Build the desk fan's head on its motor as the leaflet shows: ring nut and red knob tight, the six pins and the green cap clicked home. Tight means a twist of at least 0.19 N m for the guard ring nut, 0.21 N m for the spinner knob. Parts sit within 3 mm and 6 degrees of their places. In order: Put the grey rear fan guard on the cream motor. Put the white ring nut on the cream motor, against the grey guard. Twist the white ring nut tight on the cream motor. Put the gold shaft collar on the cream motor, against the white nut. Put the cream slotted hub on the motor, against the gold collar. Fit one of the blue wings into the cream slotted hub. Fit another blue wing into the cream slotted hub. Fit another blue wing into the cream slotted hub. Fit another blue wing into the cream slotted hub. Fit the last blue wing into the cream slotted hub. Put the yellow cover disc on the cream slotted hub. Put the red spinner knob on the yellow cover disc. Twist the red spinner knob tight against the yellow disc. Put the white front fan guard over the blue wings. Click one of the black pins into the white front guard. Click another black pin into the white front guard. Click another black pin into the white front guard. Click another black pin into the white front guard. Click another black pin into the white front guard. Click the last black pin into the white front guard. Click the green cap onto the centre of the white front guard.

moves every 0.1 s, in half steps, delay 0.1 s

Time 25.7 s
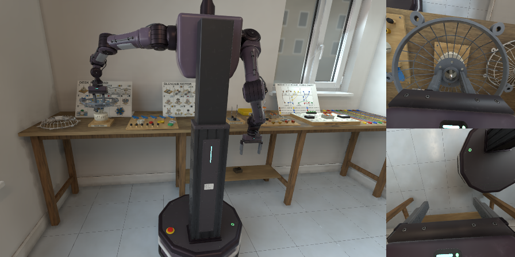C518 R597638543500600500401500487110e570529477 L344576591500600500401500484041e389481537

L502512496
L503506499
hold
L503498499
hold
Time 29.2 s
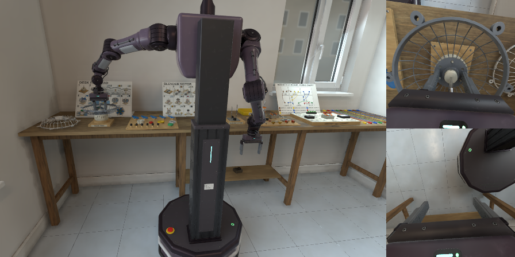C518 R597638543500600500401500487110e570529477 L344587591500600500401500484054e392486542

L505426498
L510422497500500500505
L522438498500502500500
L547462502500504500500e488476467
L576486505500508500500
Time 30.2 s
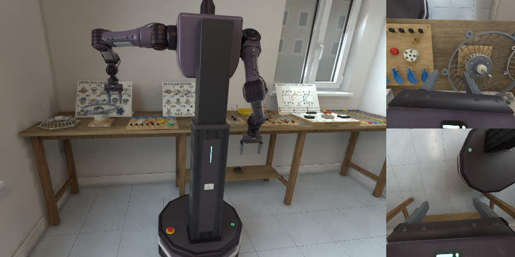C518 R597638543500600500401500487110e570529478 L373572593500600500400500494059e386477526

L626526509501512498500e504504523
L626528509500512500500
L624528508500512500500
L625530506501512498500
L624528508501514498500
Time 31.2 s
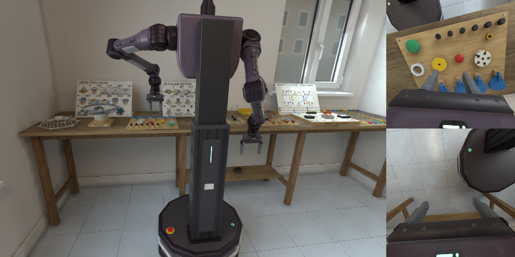C518 R597638543500600500401500487110e570529477 L441588598500600500402500518059e396486550

L604524506501510498500
L581520503501508498500
L555518503
L530518501502504501500
L513514501
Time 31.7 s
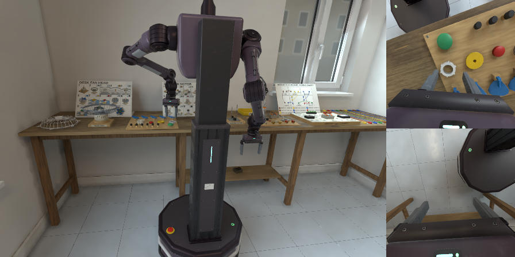C518 R597638543500600500401500487110e570529477 L466595600500600500403500526059e410494565

L503508499
hold
hold
hold
hold
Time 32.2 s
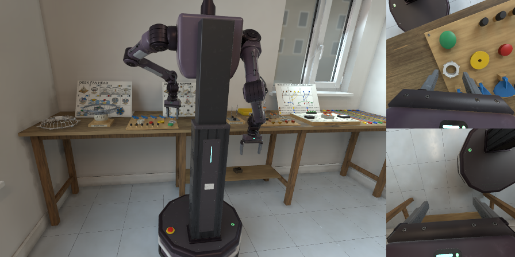C518 R597638543500600500401500487110e570529477 L468597600500600500404500527059e411495565

hold
hold
L498500499
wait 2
L499498497
hold
L501506498
L501518498500504500500
L499526497
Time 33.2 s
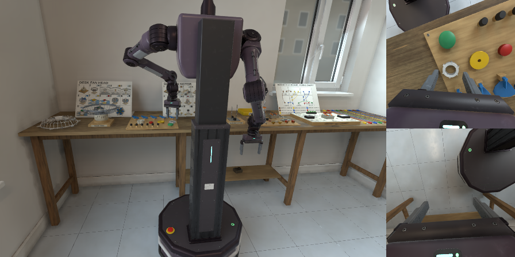C518 R597638543500600500401500487110e570529477 L467598600500600500404500527059e411496565

L500528500500504500500
L501526498
L499516497
L500506500
hold
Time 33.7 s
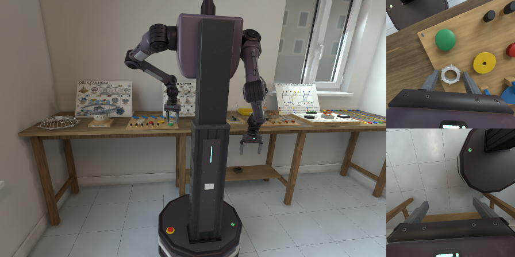C518 R597638543500600500401500487110e570529477 L467605600500600500404500530059e413499565

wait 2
L499498497500500500460
L499498497500500500460
L501500498500500500460
hold
L501498498500500500460
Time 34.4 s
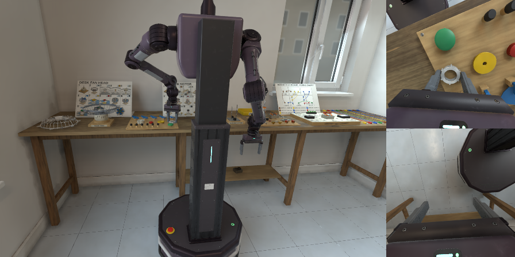C518 R597638543500600500401500487110e570529477 L467605600500600500404500530045e413499566

L501498498500500500490
L500498500500500500490
L500498500500500500490
hold
L499500497
hold
hold
L501498498
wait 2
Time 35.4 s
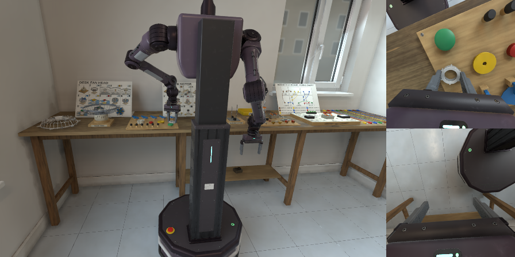C518 R597638543500600500401500487110e570529477 L467605600500600500404500530045e413499565

L501484498e497486503
L501466498
L500444500
L496434498
L486448497500494500500
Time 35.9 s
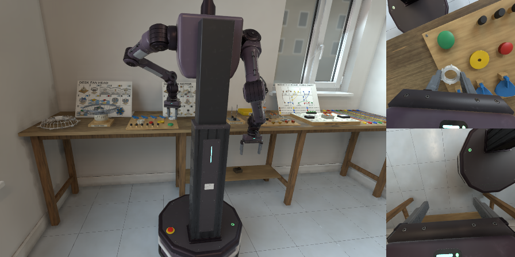C518 R597638543500600500401500487110e570529477 L467596600500600500404500529045e411495566

L469468496500486500500
L440478493500472500500
L411478491500460500500
L392476490500452500500e442472435
L382474488500448500500e446468430
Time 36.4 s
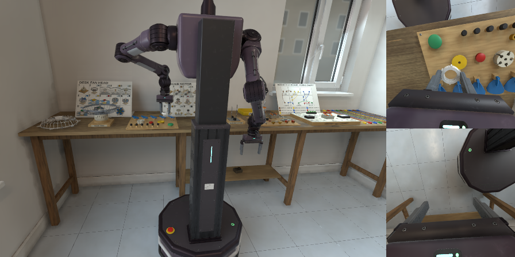C518 R597638543500600500401500487110e570529477 L451588599500600500400500505045e402490557

L379472489500446500500
L379472489500446500500
L380474487500446500500
L379474489500446500500
L381472490500446500500
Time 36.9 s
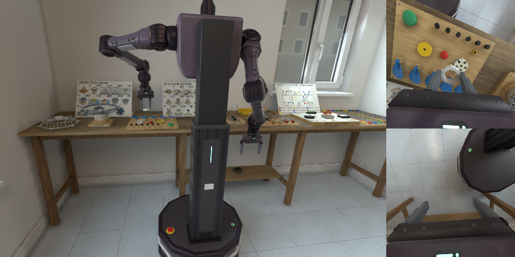C518 R597638543500600500401500487110e570529477 L418581596500600500411501455045e389483537

L381472490499446502500
L380472487499446502500
L379472489500446500500
L381472490500446500500
L381472490499446502500e500488496
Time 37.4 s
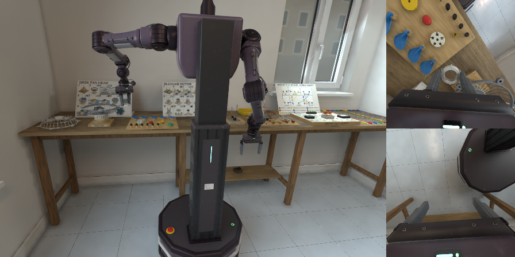C518 R597638543500600500401500487110e570529477 L384574594501600500445500417045e386479525

L381472490501446503500e500490511
L383472491499446502500
L392478488499450502500
L405482489499458502500
L432494492499470502500
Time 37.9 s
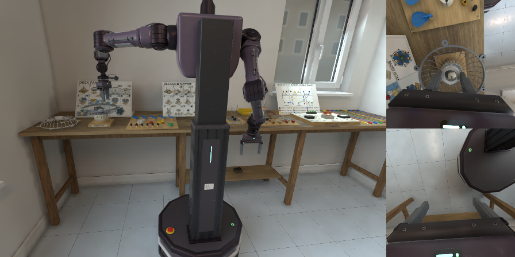C518 R597638543500600500401500487110e570529478 L352567591501600500492500400045e386478529

L460508497501480503500
L484534498
L497554497
L501554498500500500500
L503542499
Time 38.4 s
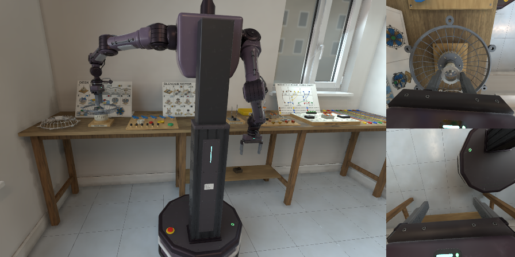C518 R597638543500600500401500487110e570529478 L344575591500600500504500400045e389482537

L503526499
L503512497
hold
hold
L503498499
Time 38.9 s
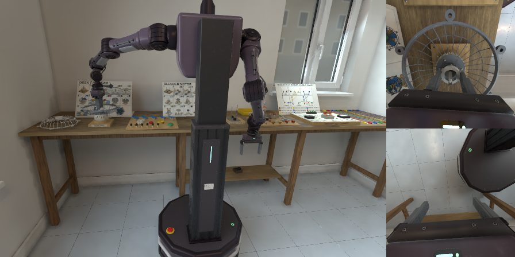C518 R597638543500600500401500487110e570529478 L344581591500600500504500400045e391485540

hold
hold
hold
hold
L503496497
L506496496
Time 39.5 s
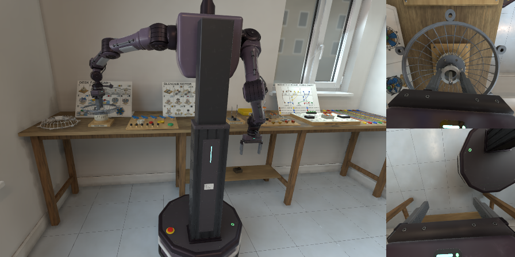C518 R597638543500600500401500487110e570529478 L344581591500600500504500400045e391485540

hold
L503496497
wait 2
L503498499
L503502499
L503504499
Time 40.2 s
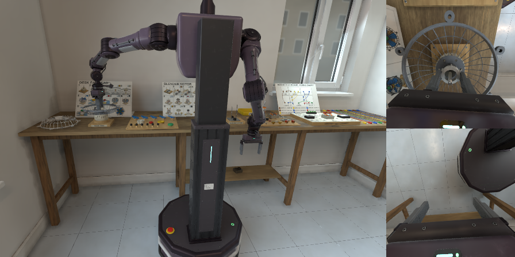C518 R597638543500600500401500487110e570529478 L344581591500600500504500400045e391485539

L503502499
L503502499
L503502499
L503502497
L502502496
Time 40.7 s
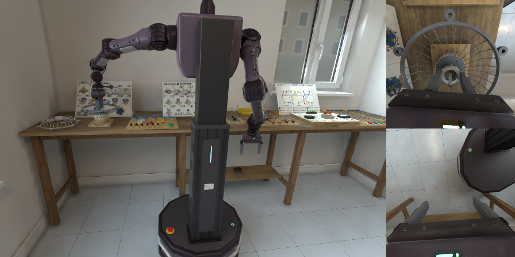C518 R597638543500600500401500487110e570529478 L344582591500600500504500400045e391486540

L502502496
L503502497
hold
hold
L503500497500546500500e499492502
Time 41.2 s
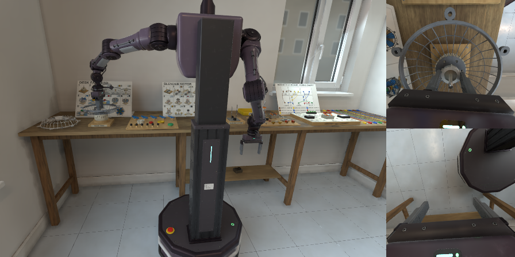C518 R597638543500600500401500487110e570529478 L344583591500600500504500400045e391486540

L503500497500594500500
L503500497500612500500
L503500497500612500500
L503500497500612500500
L503500497500614500500
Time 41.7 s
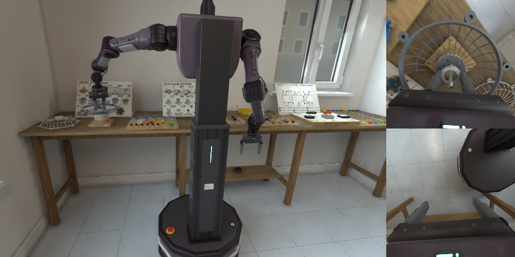C518 R597638543500600500401500487110e570529477 L344583591500600500426500432045e391484541

L503500497500614500500e500484506
L503500497500612500500
L503500497500612500500
L503500497500612500500
L503500497500612500500e503500503
